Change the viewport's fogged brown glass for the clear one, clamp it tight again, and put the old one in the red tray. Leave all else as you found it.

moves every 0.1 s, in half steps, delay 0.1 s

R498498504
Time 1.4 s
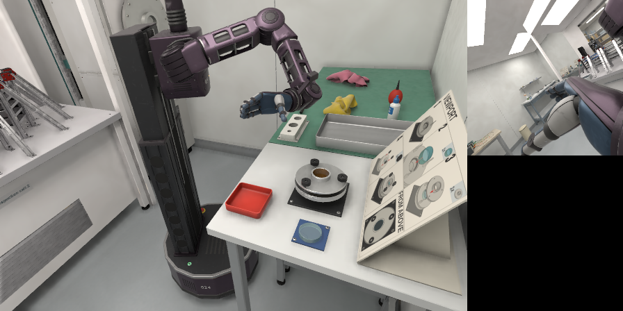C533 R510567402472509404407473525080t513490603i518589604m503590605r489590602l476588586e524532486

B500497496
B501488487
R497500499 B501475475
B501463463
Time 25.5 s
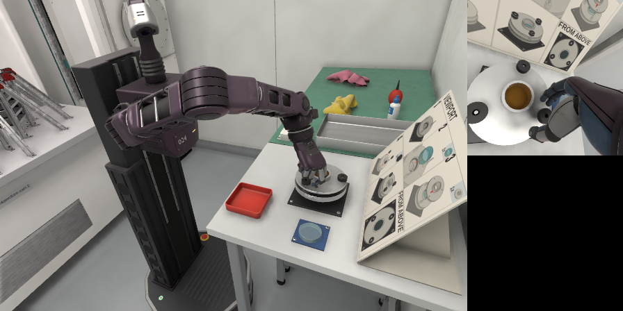C533 R535616397487597521552524418043t512511604i520567605m506567605r492534556l482533550e478540369

R473498538
R516498538m500501500
R545500530
R554500543i502498500
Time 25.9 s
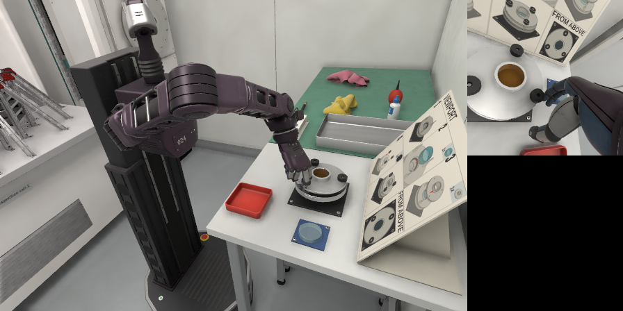C533 R531616400487597520551524417046t512511604i517571605m506568605r492534556l482533550e479539371

R549502537i503493500e529510536
R538500503i501492500m501495500
R506500462i500498500m501490500
R460498440m500496500
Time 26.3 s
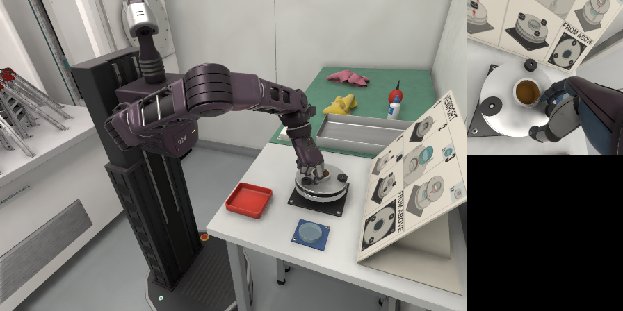C533 R540616403487597520552524418044t512511604i520566605m505569605r492534556l482533550e482541374

R434498460i500501500m500499500
R438498508i500501500m500501500
R474498540
R517498539
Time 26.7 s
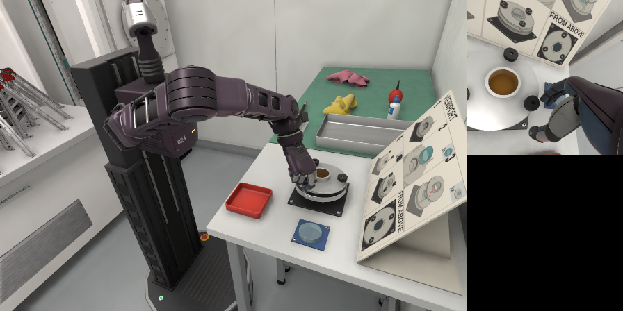C533 R530616398487597521552524418044t512511604i520567605m505567605r492534556l482533550e477538369

R545500530
R553500542
R548502535i504492500
R540500502i502492500
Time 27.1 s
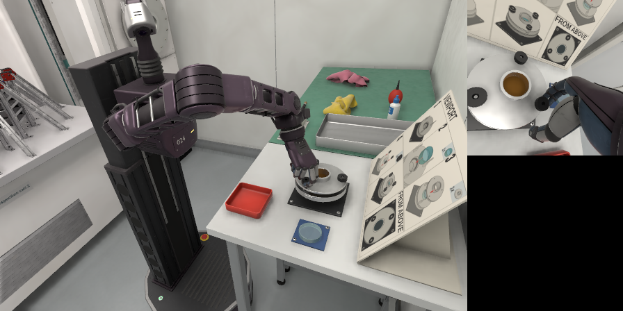C533 R536616403487597520551524417050t512511604i520571605m504576606r492534556l482533550e483541375

R506500462i500498500m501490499
R460498440e460484452
R434498463i499502500m500499500
R438498508m500501500
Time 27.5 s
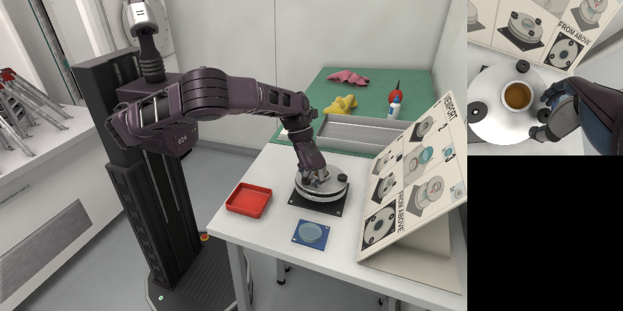C533 R535616397487597521552524418043t512511604i520566605m505566605r492534556l482533550e478539369

R473498538
R518500536
R543500531
R554500543
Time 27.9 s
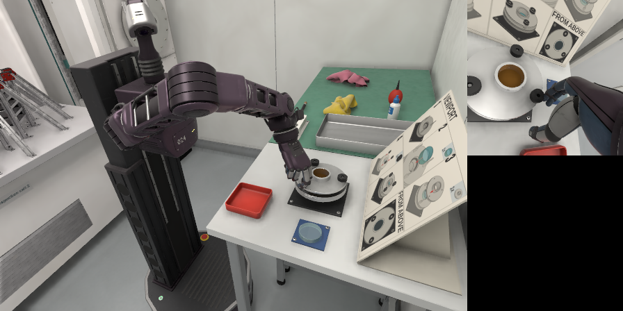C533 R531616400487597520551524417046t512511604i516572605m505568605r492534556l482533550e479539372

R548502535i504493501
R539502500i502492500
R506500462i501497500m501490500
R461498442i500499500m500496500
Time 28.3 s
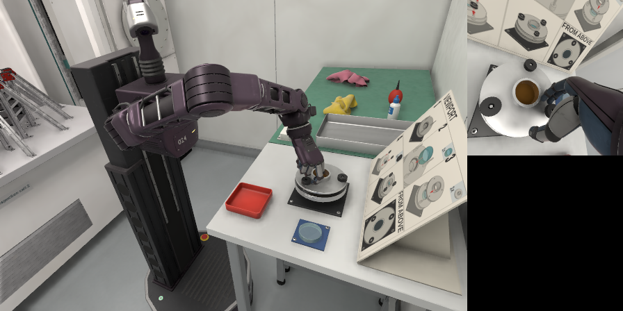C533 R540616402486597520552524418044t512511604i520566605m505569605r492534556l482533550e482542374

R435498465i499501500m500499500
R437498507m500501500e473474485
R473498538i500501500
R516498538
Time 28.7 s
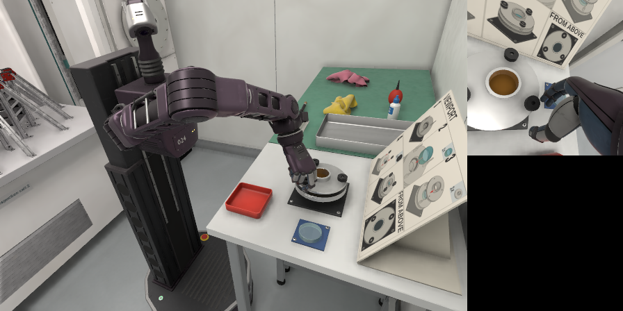C533 R530616398487597521552524418043t512511604i520567605m505567605r492534556l482533550e477538369

R543500531
R554500543i502498500
R549502537i502493500
R540500502i502492500
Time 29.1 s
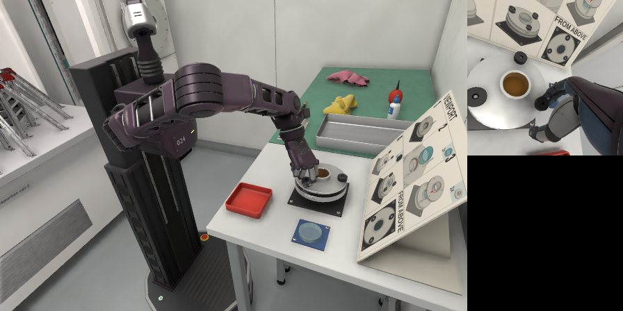C533 R537616403487597520551524417050t512511604i519571605m504576605r492534556l482533550e483540376

R506500462i501498500m501490499
R460498440m500496500
R433500461i500501500m500499500
R438498508m500501500
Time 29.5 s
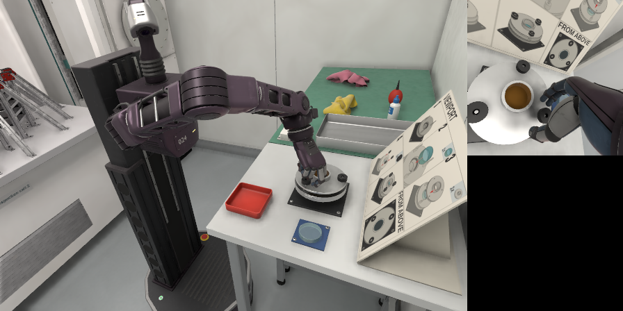C533 R535616397487597521552524418043t512511604i520567605m505566605r492534556l482533550e477540368

R473498538m500501500
R519498538
R545500530e529508536
R554500543i502497500
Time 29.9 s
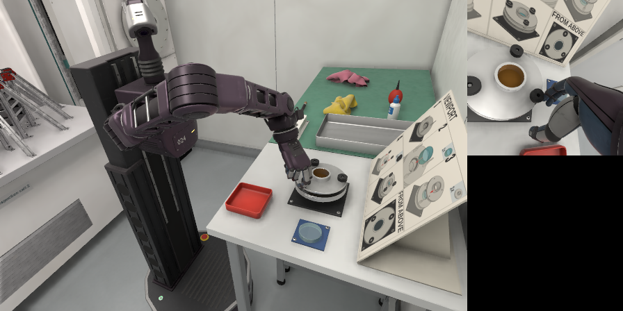C533 R531615400487597520551524417046t512511604i517572605m505567605r492534556l482533550e479539371

R546502536i503493500
R537500501i501493500
R506500462i500498500m501490499
R461498439
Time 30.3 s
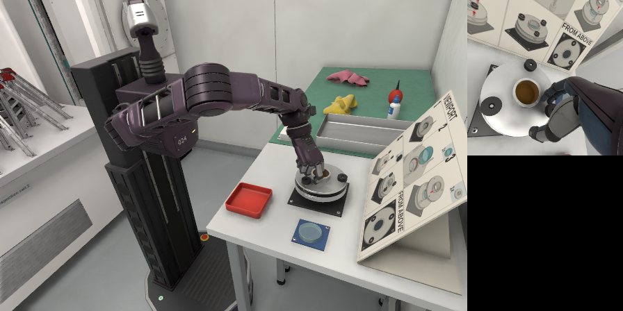C533 R540616403487597520552524418044t512511604i520566605m505569605r492534556l482533550e482541374

R434500463i500501500m500499500
R437498507
R474498540
R519498538m500501500
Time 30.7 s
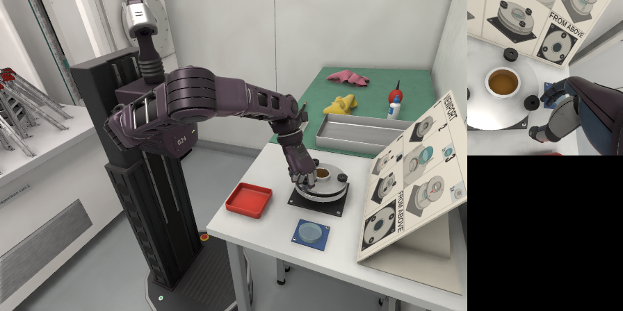C533 R530615399487597521552524418044t512511604i520568605m505567605r492534556l482533550e477538369

R543500531
R554500543i502498500
R548502535i502493500e529510536
R536502500i501493500m501494500
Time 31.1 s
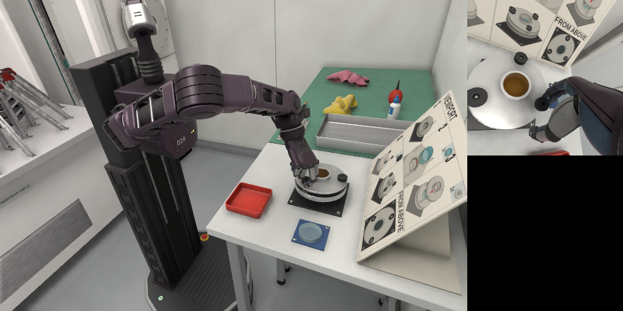C533 R537615403487597520551524418049t512511604i519570605m505576605r492534556l482533550e483540375

R522500468i501498500m500491500
Rm500497500
R504500488i500501500
Rm500501500
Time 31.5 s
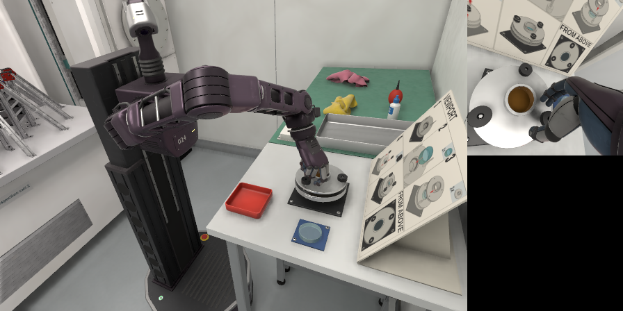C533 R541616400487597521552525418043t512511604i520566605m505567605r492534556l482533550e482542374

hold
R499498503499498498500t500505500i500496500m500496500
R496500501495494496500t501505500i500498501m500497500r500500499l500500499
R493500500490490492500t500504500i500497500m500497500
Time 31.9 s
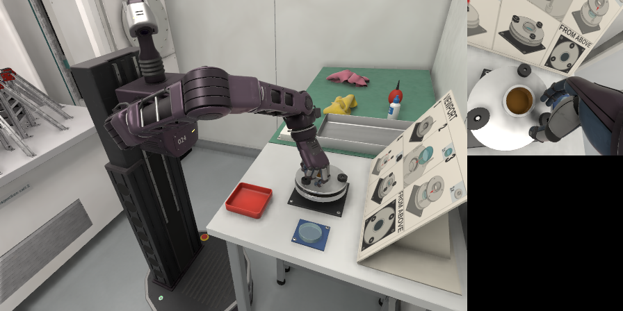C533 R541616400487597520553524418040t512513604i520565605m505565605r492534556l482533550e482541374

R486502500485486488500t500506500i499497500m500497500
R483504500483482485500t500499500i500499500m500499500
R482504498483480485500t500507499i500496500m500496499
R484504498484480487500t500498500i500501500m500501500r500500501l500500501e491494494
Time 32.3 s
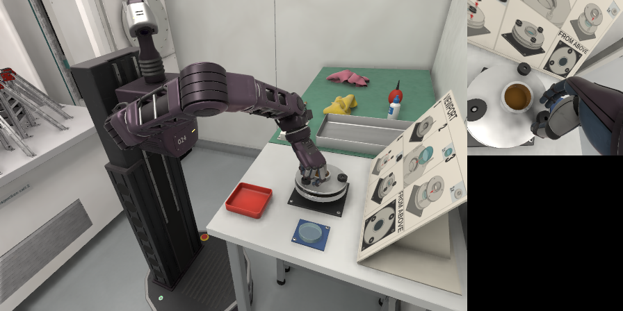C533 R539616399493599510562512422033t513517604i520563605m505563605r492534555l482533550e480538374

R487502499485484488500e495504489
R490502500489488491500i500502500e497508488
Re499506491
hold
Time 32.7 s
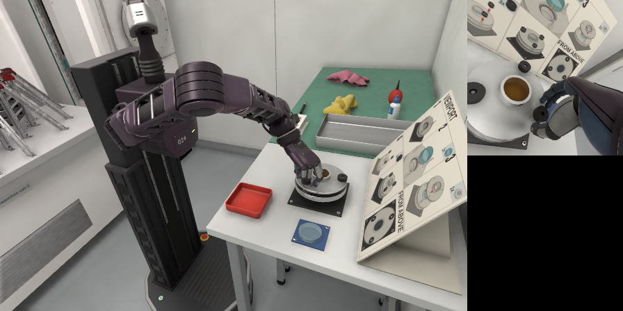C533 R537617398500600501570500429035t512516604i520563605m505563605r492534556l482533550e479539372

hold
Rt500506500i500494500m500494500
Rt500503500i500499500m500499500
Rt501509499i500496500m500496499r500500498l501500499
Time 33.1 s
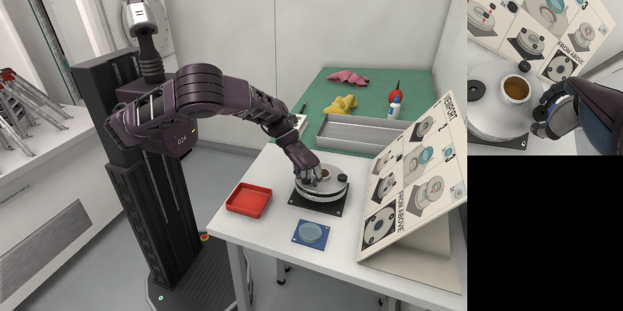C533 R537617398500600501570500429029t513519604i520560605m505560605r492534556l482533550e480539372

Rt500504500i500495500m500495500r500500499l501500500
Rt500504500i500495500m500495500
Rt500502501i500495500m500496501r500500501
Rt500501500i500499500m500499500
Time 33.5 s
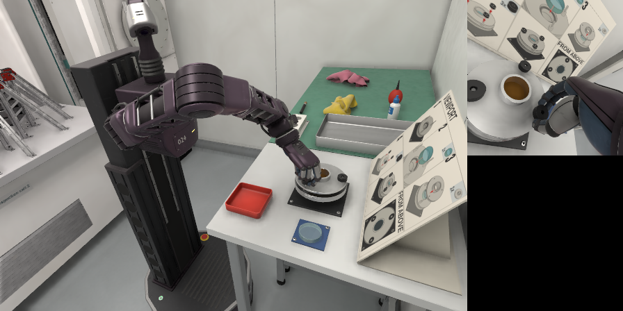C533 R537617398500600501570500429021t513522605i520556606m505556605r492534555l482533550e480539372

Rt501507498i499497499m500497499r500500499l500500499
Rt501513496i499494498m500495497r500500497l500500498
Rt501515495i499493498m500494497
Rt501515495i499491497m499493497l501500498
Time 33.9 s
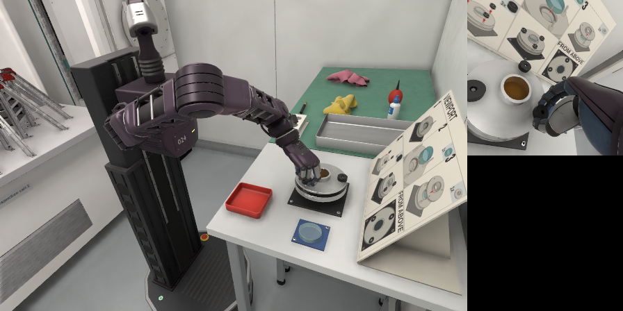C533 R537617398500600501570500429018t513524604i520556605m506555604r492534553l482533549e480539372

Rr500500498l501500498
Rt501515496r500500498
Ri499491498m500493498r500500498l500500498
Rt502516495r500500498l500500498
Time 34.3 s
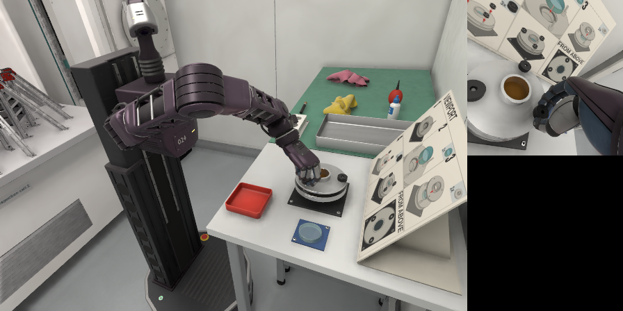C533 R537617398500600501570500429018t513525604i520555605m505555605r492533551l483533546e480539372

Rr500500498
Ri499490497r500500498l500500498
hold
hold
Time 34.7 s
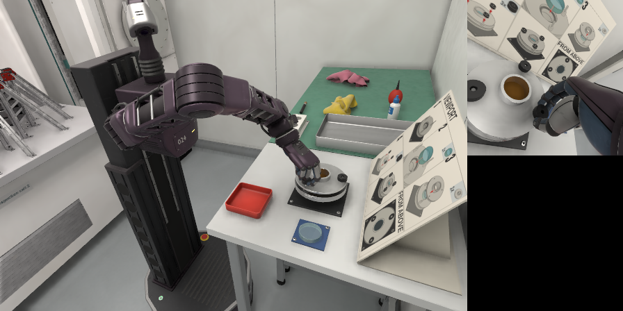C533 R537617398500600501570500429017t513525604i520555605m505555605r492533549l482533544e480539372

hold
R498500501r500501499l500501499
hold
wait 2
R500498500497490499500r499501499l500501500
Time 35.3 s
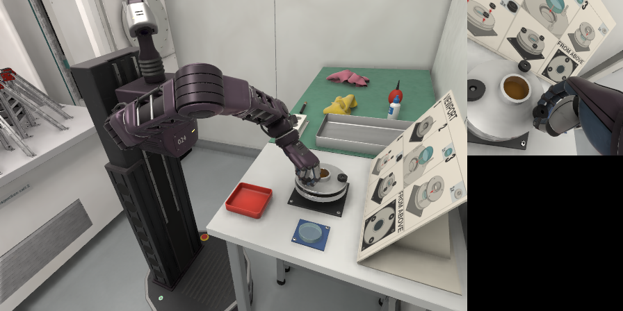C533 R537617398500600501570500429017t513525604i521555605m505555605r492534548l482534543e479539371

R501496502497480499500
R498496501498476501500
R498494501500478500500
R498496501500480500500
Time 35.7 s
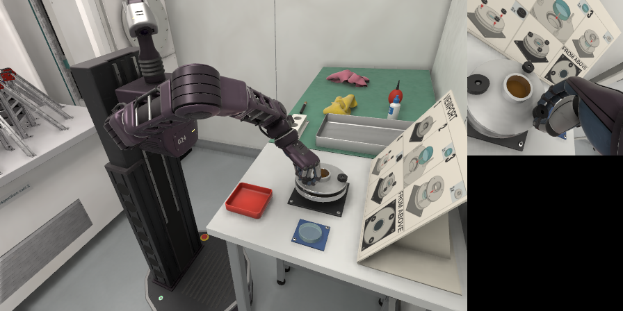C533 R537617397500600500579500439017t513524604i521555605m505554605r491535547l482535543e478539369

R499496503500484500500
R499496503500490500500
R499490503
R494472499
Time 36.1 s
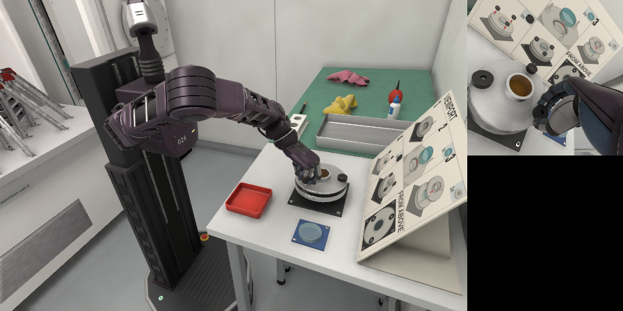C533 R537616397500600500584500445017t513524604i521555605m505554605r491535547l482535543e476539367

R486454493
R457460476
R430486461
R419520451
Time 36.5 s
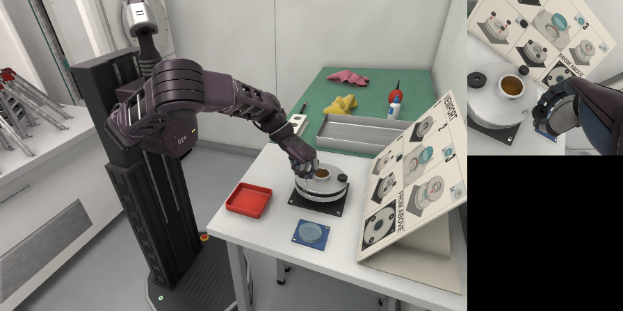C533 R530610393500600500584499445017t512525604i521555605m505553604r491535547l482535543e469534362

R424546455
R451572470e490536468
R475588488
R493588500
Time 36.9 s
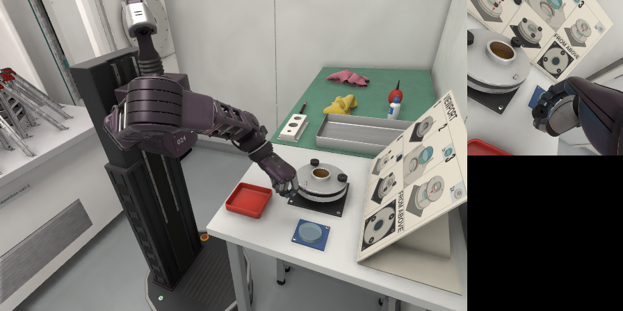C533 R519624387500600500584500445017t512525604i521555605m505553604r491535547l482535543e465540355

R498576501
R500556500
R498538501
R499520503
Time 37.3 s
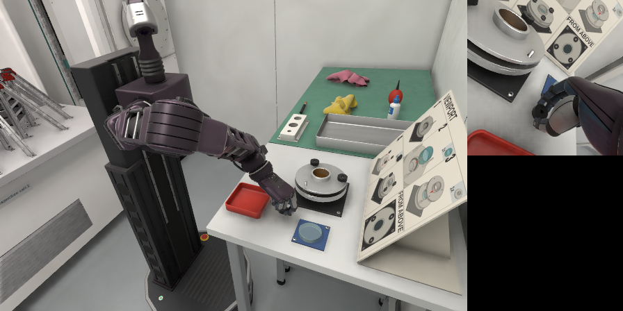C533 R519634386500600500583500445017t512525604i521555605m505553604r491535547l482535543e469549354

hold
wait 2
Rt502508498i499495499m500498499r500501500
R499500503t500499500i500499500m500499500r500500499
Rt500498500i500502500m500502500r500499500
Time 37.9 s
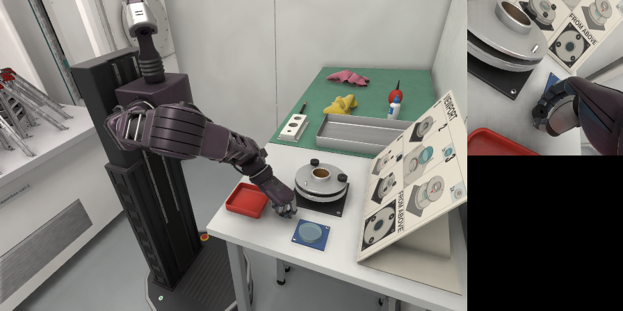C533 R519635386500600500583500445017t513524604i521555605m505554605r491535547l482535543e470550354

Rt500496500i500504500m500504500r500499500
Rt500492500i500509500m500510500r500500501l500500501
Rt500491500i499508500m500510500r500500503l500499503
Rt500494500i499505500m500507500r500499506
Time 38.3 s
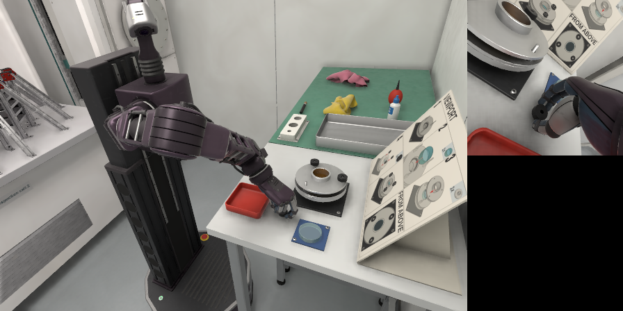C533 R519635386500600500583500445030t513518604i521562606m505560605r491535548l481535544e470550354

Rl501498504
Rr500500503l500500503
Rr500500502
R499484503m500500501r500500502l500500501
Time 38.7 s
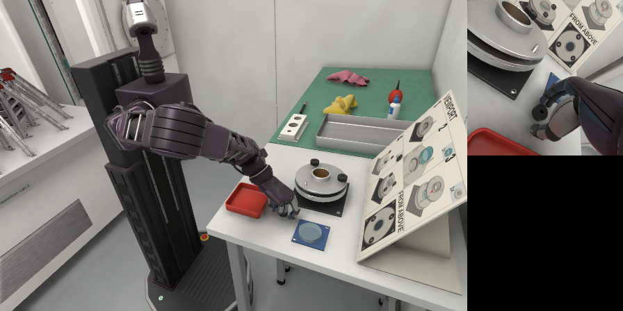C533 R519635386500600500583500445038t512514604i520565605m505565605r491534553l482533548e470550354

R499458503l501499502
R499428503
R501412504r500500501e467434508
R513408508499496503500t500497501i500503500m500503500e470436513
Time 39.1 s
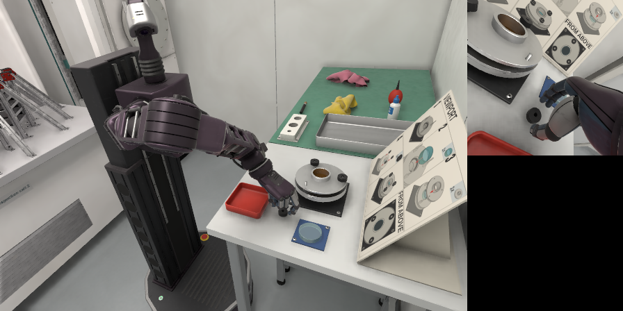C533 R519626386500600500583500445038t512514604i520565605m505565606r491533555l482533550e466542354

R535414515502488506500e480460509
R563432525502480511500t500498500e505484514
R586458534505474514500
R602480540506468515500
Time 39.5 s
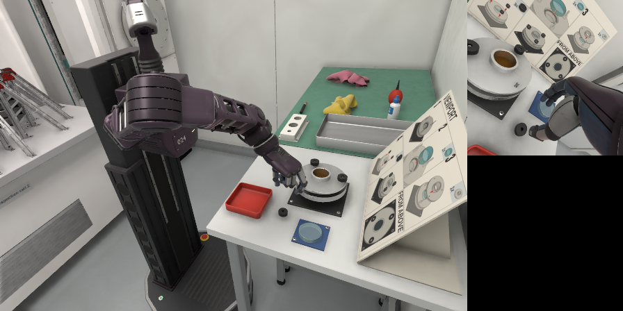C533 R527611389496600501588504452043t512511605i520567605m505568606r491533556l482533550e466537358

R608492545506466515500
R610498544506466515500
R607500543505466514500
R602506540505468514500
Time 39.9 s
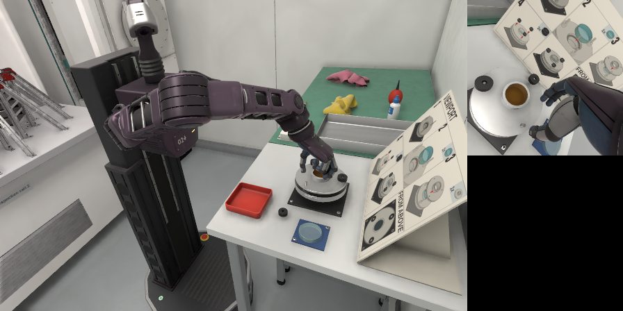C533 R547609397484599503595516473043t512511604i520567605m505568606r491533556l482533550e479544368

R592514536503470512500
R568528529504478509500
R533542516
R509540506
